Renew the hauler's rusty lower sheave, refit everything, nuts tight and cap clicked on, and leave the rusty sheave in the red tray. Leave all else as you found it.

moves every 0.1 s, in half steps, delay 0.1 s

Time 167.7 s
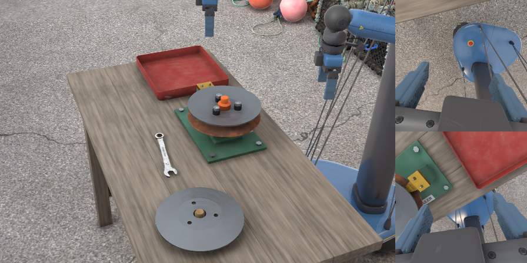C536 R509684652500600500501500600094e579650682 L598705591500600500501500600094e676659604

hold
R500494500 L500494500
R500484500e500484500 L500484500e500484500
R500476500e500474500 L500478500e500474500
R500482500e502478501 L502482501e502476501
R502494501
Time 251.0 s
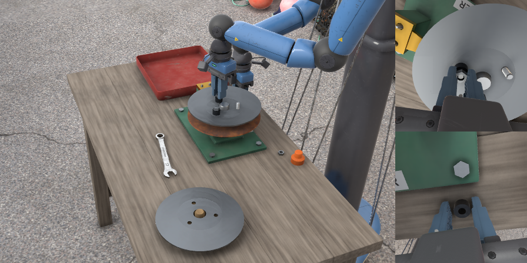C536 R537747639501600500457501591033e605661672 L517715597500600500574500433016e591663568

L500500500500386500500
L500500500500386500500
L500500500500386500500
L500500500500386500500
L500500500500386500500
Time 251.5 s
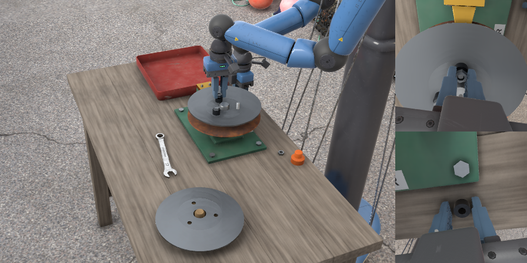C536 R538747639501600500457501591033e605661672 L517715597500600500590500544016e591663568

L500500500500386500500
L500500500500386500500
L500500500500386500500
L500500500500386500500
L500500500500386500500
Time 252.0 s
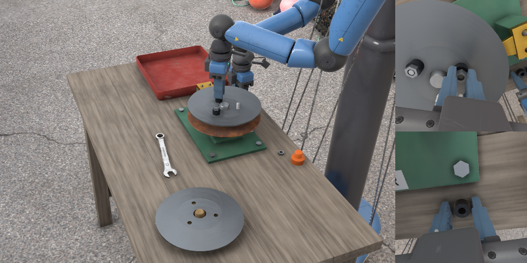C536 R538747639501600500457501591033e605661672 L517715597500600500502500600016e591663568

L500500500500386500500
L500500500500386500500
L500500500500386500500
L500500500500386500500
L500500500500386500500
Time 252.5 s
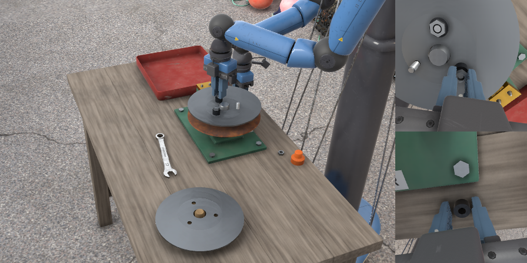C536 R538747639501600500457501591033e605661672 L517715597500600500412500548016e591663568

L500500500500386500500
L500500500500386500500
L500500500500386500500
L500500500500386500500
L500500500500394500511
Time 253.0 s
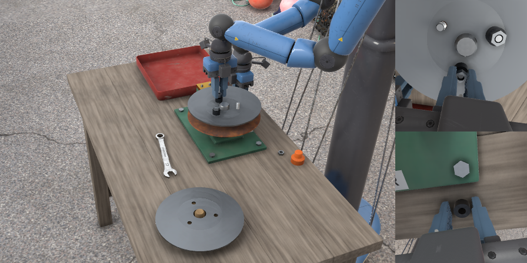C536 R538747639501600500457501591033e605661672 L517715597500600500417500444016e591663568

L500500500500434500500
hold
hold
L500500500500508500500
L500500500500548500500
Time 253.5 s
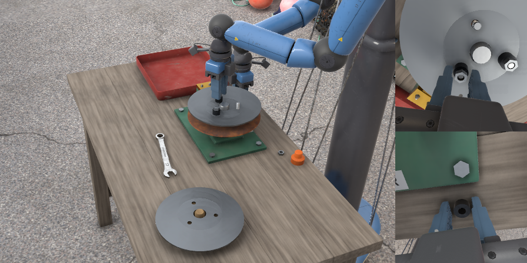C536 R538747639501600500457501591033e605661672 L517715597500600500445500417027e591663568

L500500500500592500500
L500500500500610500500
L500498500500614500500
L500498500500616500500
L500500500500614500500
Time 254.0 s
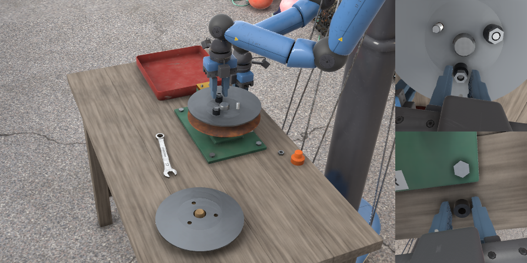C536 R538747639501600500457501591033e605661672 L517715597500600500402500480027e591663568

L502500501500614500500
L502500501500614500500
L500500500500614500500
L500500500501614498500
L500500500501612498500
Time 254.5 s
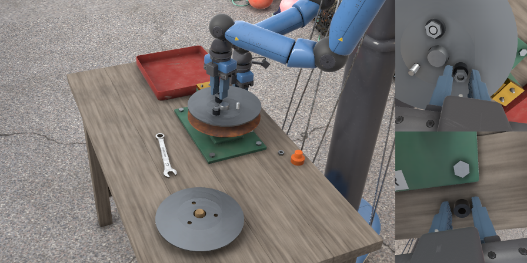C536 R538747639501600500457501591033e605661672 L517715597500600500446500584027e591663568

L500498500500614500500
L501498498500614500500
L501500498500614500500
L500500500500614500500
L500500500500614500500
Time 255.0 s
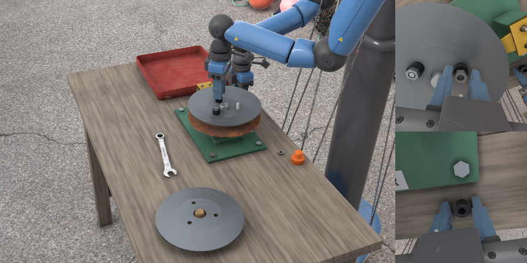C536 R538747639501600500457501591033e605661672 L517715597500600500550500587027e591663568

L500500500500614500500
L500500500500614500500
L500500500500614500500
L500498500500614500500
L500498500500614500500
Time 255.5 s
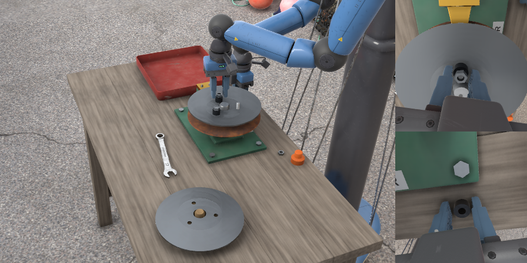C536 R538747639501600500457501591033e605661672 L517715597500600500600500496027e591663568

L500500500502614501500
L500500500502614501500
L500500500500606500473
L500500500500566500500
hold
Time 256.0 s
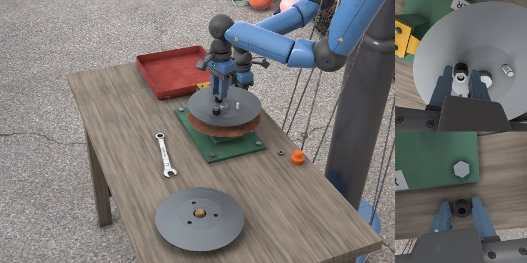C536 R538747639501600500457501591033e605661672 L517715597500600500549500413025e591663568

hold
L500500500500500500500
hold
hold
L500500500500450500500
L502498501500402500500
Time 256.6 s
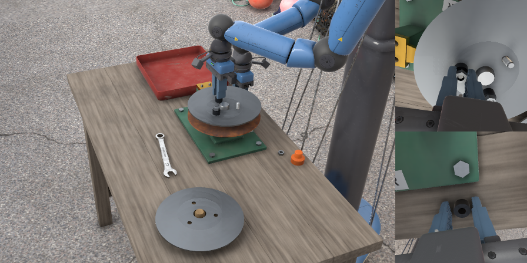C536 R538747639501600500457501591033e605661672 L517715597500600500550500413016e591663568

L502498501500388500500
L502498501498388499500
L500498500498386499500
L500498500500386500500
L500498500500386500500
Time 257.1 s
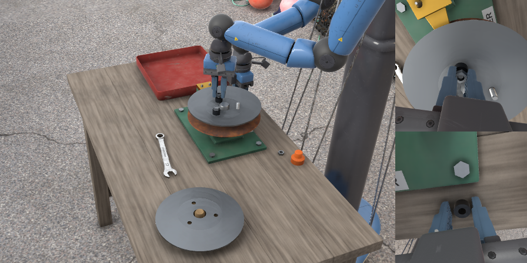C536 R537747639501600500457501591033e605661672 L517715597500600500600500503016e591663568

L500498500500386500500
L500498500500386500500
L500498500500386500500
L500498500500386500500
L500498500500386500500
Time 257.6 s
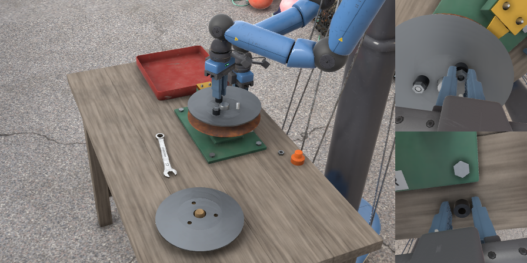C536 R538747639501600500457501591033e605661672 L517715597500600500544500590016e591663568

L500498500500386500500
L500498500500386500500
L500498500500386500500
L500498500500384500500
L500500500500386500500
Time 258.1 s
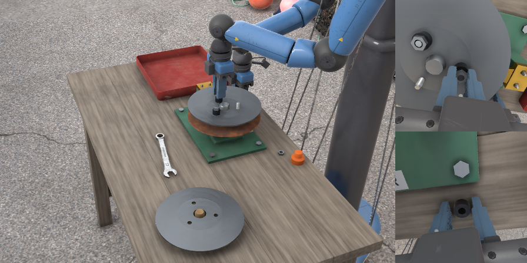C536 R538747639501600500457501591033e605661672 L517715597500600500441500581016e591663568

L500500500500386500500
L500498500500386500500
L500500500500386500500
L500500500500386500500
L500500500500386500500
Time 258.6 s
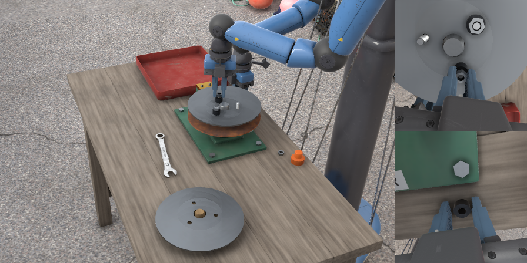C536 R538747639501600500457501591033e605661672 L517715597500600500401500484016e591663568

L500500500500386500500
L500500500500394500511
L500500500500434500500
hold
L500500500500496500500
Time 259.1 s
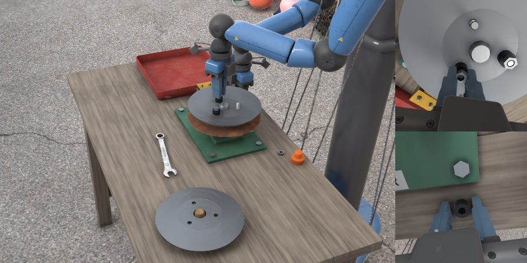C536 R538747639501600500457501591033e605661672 L517715597500600500445500416016e591663568

hold
hold
L500498500500508500500
L500498500500548500500
L500500500500588500500
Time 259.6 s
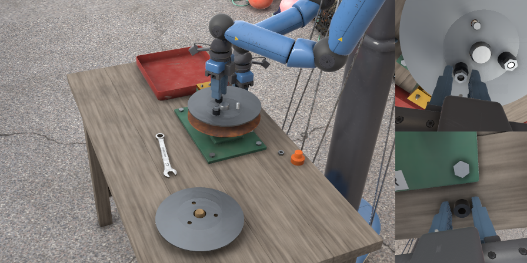C536 R538747639501600500457501591033e605661672 L517715597500600500440500420027e591663568

L500500500500606500500
L502500501500610500500
L502500501500610500500
L500500500500608500500
L500498500500608500500
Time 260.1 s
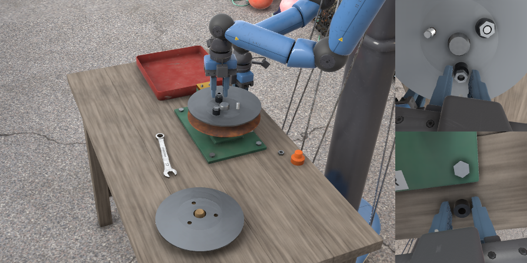C536 R538747639501600500457501591033e605661672 L517715597500600500400500509027e591663568

L500498500500610500500
L500500500501610498500
L501500498501610498500
L500500500500608500500
L500500500500608500500
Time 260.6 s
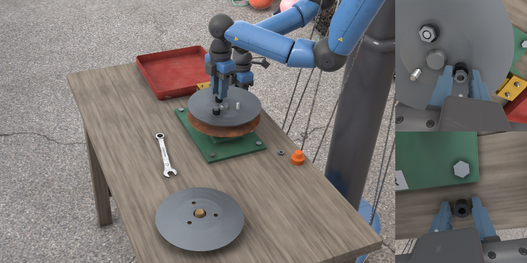C536 R538747639501600500457501591033e605661672 L517715597500600500458500591027e591663568

L500500500500610500500
L500498500500610500500
L500500500500610500500
L500500500500610500500
L500500500500608500500
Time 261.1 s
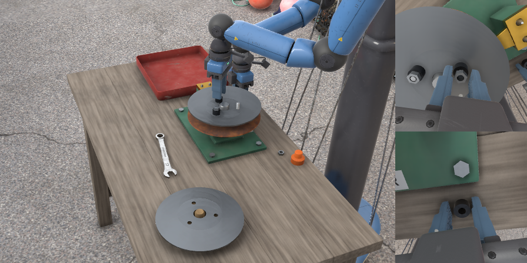C536 R538747639501600500457501591033e605661672 L517715597500600500558500582027e591663568

L500498500502608501500
L500498500502610501500
L501500498500602500473
L502500501500564500500
hold
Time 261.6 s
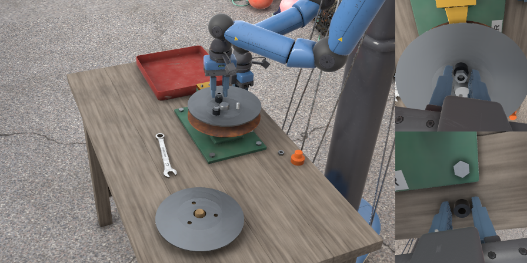C536 R538747639501600500457501591033e605661672 L517715597500600500600500499027e591663568

L500500500
hold
hold
L500500500500494500500
L500500500500456500500
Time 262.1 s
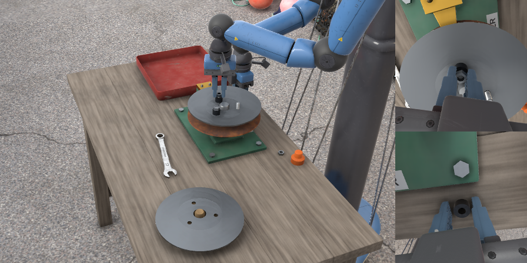C536 R538747639501600500457501591033e605661672 L517715597500600500600500496016e591663568

L500500500500418500500
L500500500498400499500
L501500498498398499500
L501500498500398500500
L501500498500398500500
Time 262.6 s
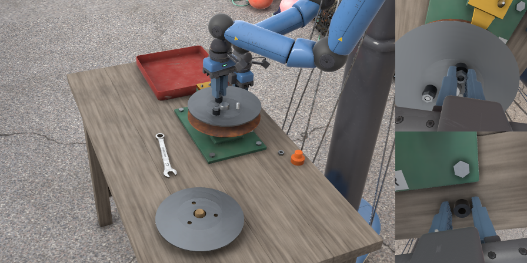C536 R537747639501600500457501591033e605661672 L517715597500600500572500569016e591663568

L502500501500396500500
L502500501500396500500
L502500501500398500500
L502500501500398500500
L502500501500398500500
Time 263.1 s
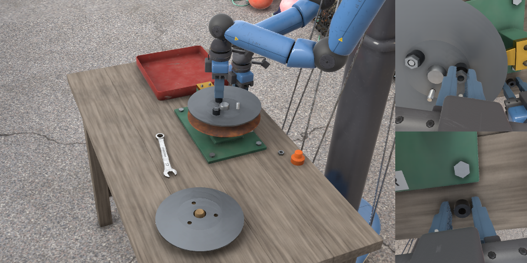C536 R537747639501600500457501591033e605661672 L517715597500600500482500598016e591663568

L502500501501398498500
L502500501501398498500
L502500501500396500500
L502500501500396500500
L502498501500398500500
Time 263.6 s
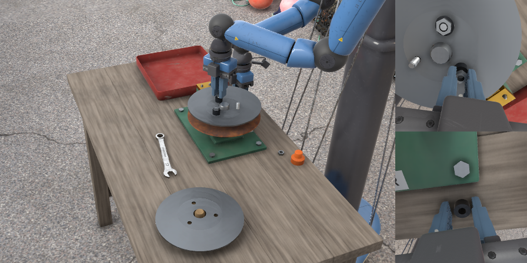C536 R537747639501600500457501591033e605661672 L517715597500600500408500540016e591663568

L501494503500398500500
L501492503500404500500
L500494500500442500500
L500496500500480500500
hold
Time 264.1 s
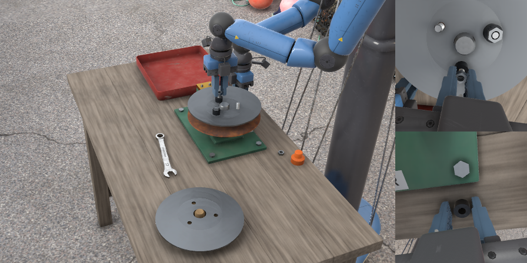C536 R538747639501600500457501591033e605661672 L517713597500600500406500467016e591663568

hold
hold
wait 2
L499500497
hold
hold
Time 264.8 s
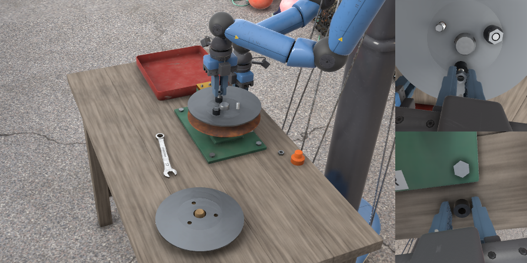C536 R538747639501600500457501591033e605661672 L517713597500600500406500466016e591663568

hold
R500478500500498500500 L497488489500508500500
R498456499499492502500 L490478475500520500500
R495438488500476500500 L480482447500538500500
R489424474500456500500 L469488421500554500500
R478420459500444500500 L461494406500564500500
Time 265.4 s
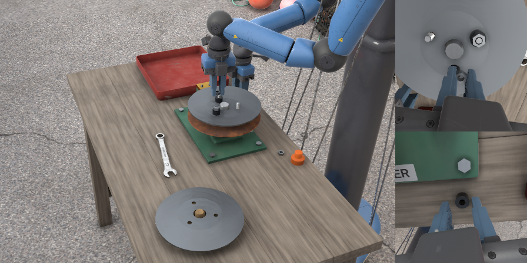C536 R537737637500600499446501584033e605660674 L514710588500600500401500487016e589662565

R473420448500440500500 L457500399500570500500
R469424439500438500500 L459510400500568500500
R467430433501438498500 L462520404499566502500
R465440428501442498500 L465532415499564502500
R464452425500444500500 L471544425497562501500
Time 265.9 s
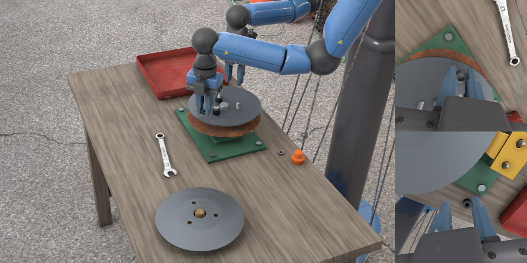C536 R530717624500600500411500545033e594664671 L504712564500600501410500543016e584661559

R462470422500444500500 L474558433497562501500
R460486421500444500500 L477570441500562500500
R463498427498450499500 L478582446500566500500
R470510440498460499500 L480590451499568502500
R481524463500474500500 L483586462499560502500
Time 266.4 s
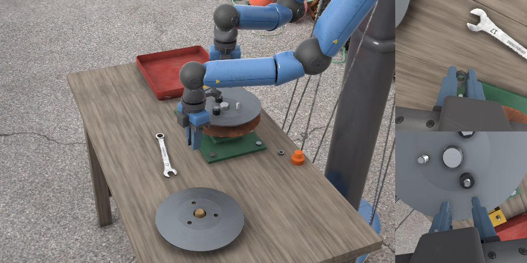C536 R519711601501600500400501491033e573667655 L496732544501600500456500590016e572655552

R492532485500486500500 L489570474499548502500
R497534496497494501500 L495552488499530502500
R502530501497498501467 L499534497499510502514
R504516502 L502516501
R500504500 L502504501500500500500
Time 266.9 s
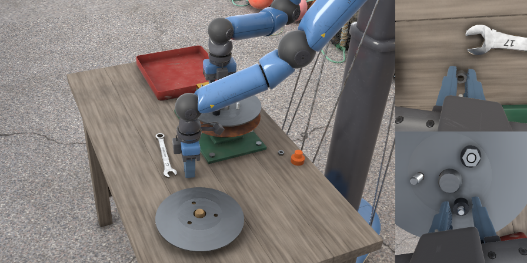C536 R517719597501600500402501480033e572667654 L494747539500600500485500599016e563650550

L500500500
hold
hold
hold
hold
R502480501 L499480502500506500500
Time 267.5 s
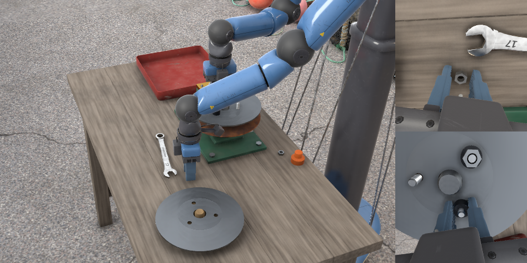C536 R517719597501600500402501480023e572667654 L494748539500600500485500599030e563649549

R501460503 L500458504500518500500
R498458508 L507438513500546500500
R493468519 L514424521500574500500
R480478544 L517416529500588500500
R470486568 L517414536500592500500
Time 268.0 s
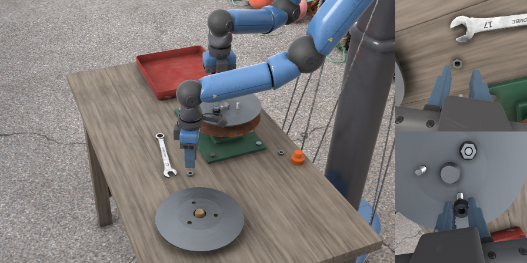C536 R516711599501600499402500480023e572667654 L496735541500600500518500598030e572655552

R461494584 L519420541501592498500
R458500591502500501500 L524428546501592498500
R458510591 L527440552500586500500
R460520590 L531456559500580500500
R464534583 L533472567501582498500
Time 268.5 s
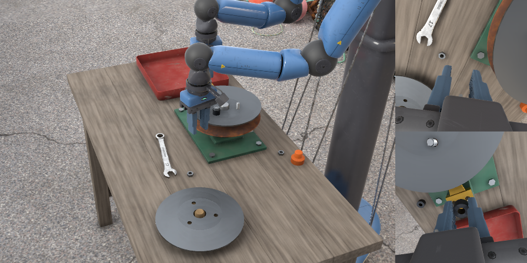C536 R504711623501600499402501480023e575667658 L502713555499600500590501545030e583661557

R468548571 L538484574501584498500
R476562555 L541494577500586500500
R481574542 L539502577500586500500
R487586529 L531512561500572500500
R493590519 L521518542500554500500
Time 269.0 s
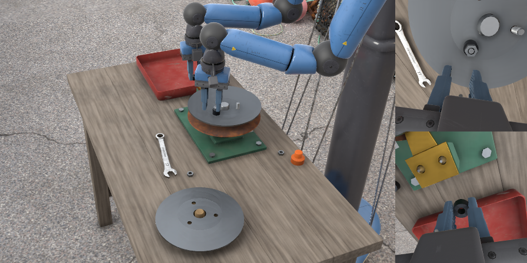C536 R497727640501600500402501480023e574667658 L512711575500600500594500466030e591663562

R495582509 L511524522501530498500
R496566503 L504526506501510498500
R500548500 L500516500
R501532498500500500511 L500504500500500500470
R501516498
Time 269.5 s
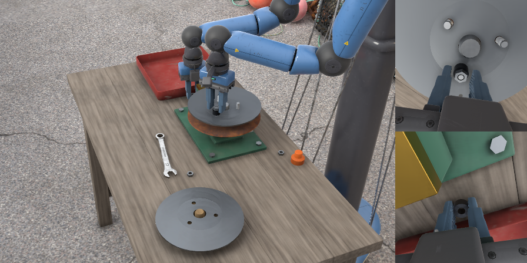C536 R496746641501600500402501480023e571667657 L514716579500600500586499449030e592663563

R500504500
hold
hold
hold
hold
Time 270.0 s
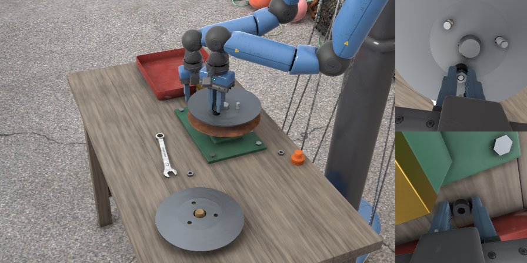C536 R496747641501600500402501480034e571667657 L514716579500600500586499449016e592663563

hold
L500500500500456500500
L500498500500410500500
L500498500500396500500
L500498500500394500500
L500498500500394500500
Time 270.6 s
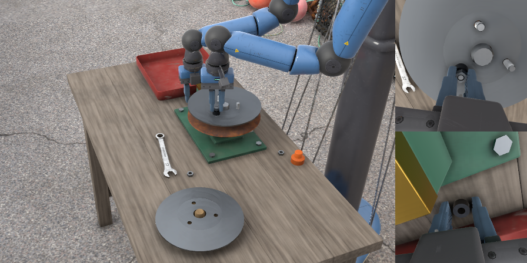C536 R496747641501600500402501480034e571667657 L514716579500600500598500520016e592664563

L500498500500396500500
L500498500500396500500
L500498500500394500500
L500498500500394500500
L500498500500394500500
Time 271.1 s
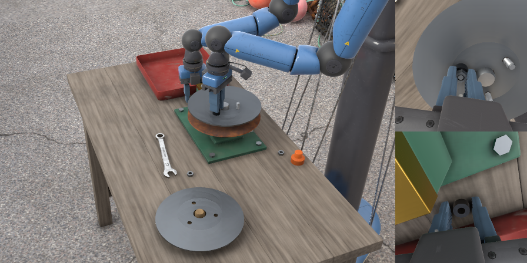C536 R496747641501600500402501480034e571667657 L515716579500600500544500590016e592664563

L500498500500394500500
L498498499500394500500
L498498499500396500500
L498498499500396500500
L498498499500394500500
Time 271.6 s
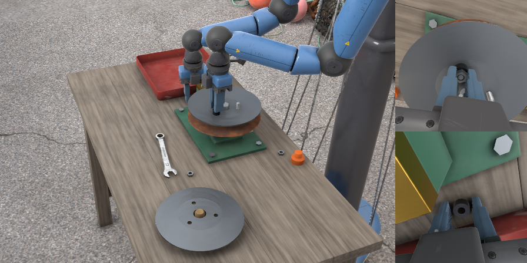C536 R496747641501600500402501480034e571667657 L515716579500600500440499580016e593664563

L498498499500394500500
L499498497500394500500
L499498497500394500500
L499498497500394500500
L501498498500394500500
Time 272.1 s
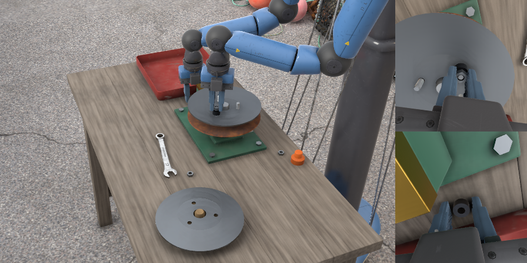C536 R496747642501600500402501480034e571667657 L514716579499600500400499492016e593664563

L501498498500394500500
L501498498501394498500
L501498498501394498500
L501498498500402500511
L501498498498440499500
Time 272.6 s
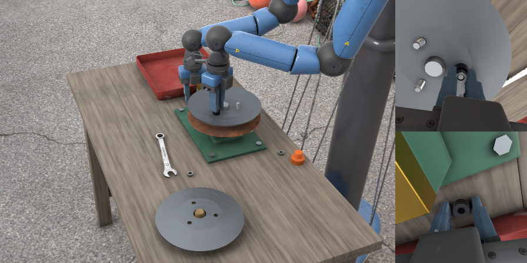C536 R496747641501600500402501480034e571667657 L514716579499600500452500412016e593664563

hold
L501500498500498500500
hold
L502500501500500500500
L502498501500508500500
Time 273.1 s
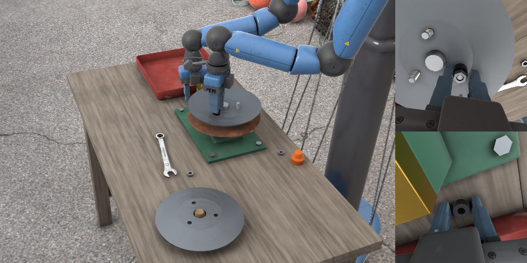C536 R496747641501600500402501480034e571667657 L514716579500600500460500408027e593664563

L500500500500548500500
L500500500500592500500
L500500500500610500500
L500500500500612500500
L500498500500614500500
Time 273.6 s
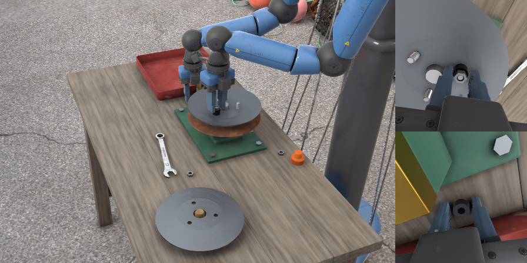C536 R496747641501600500402501480034e571667657 L514716579500600500407500464027e593664563

L500498500500614500500
L500500500500614500500
L500500500500614500500
L500500500500614500500
L500500500500614500500
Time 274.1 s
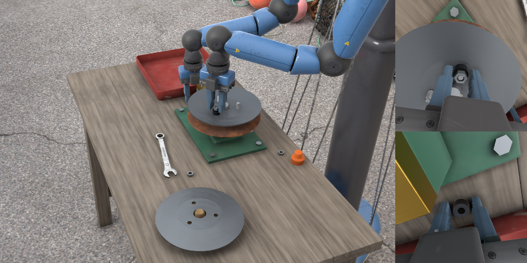C536 R496747641501600500402501480034e571667657 L514716579500600500425500566027e592664563

L502500501500614500500
L502498501500614500500
L500498500500614500500
L500500500500614500500
L500500500500614500500
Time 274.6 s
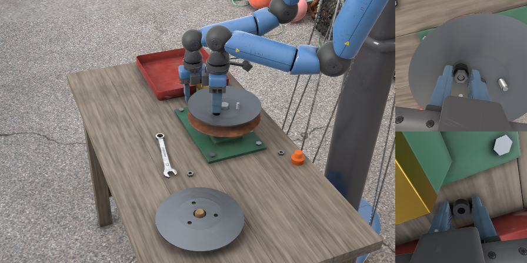C536 R496747641501600500402501480034e571667657 L514716579500600500524500597027e592664563

L500500500500614500500
L500500500500614500500
L500500500500614500500
L500498500500614500500
L500498500500614500500
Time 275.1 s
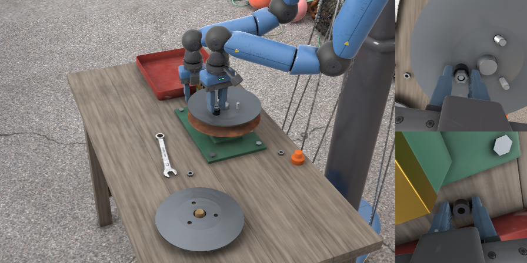C536 R496747641501600500402501480034e571667657 L514716579500600500597500524027e592663563

L500500500500614500500
L502500501500614500500
L502500501500614500500
L501500498500606500473
L500500500500566500500
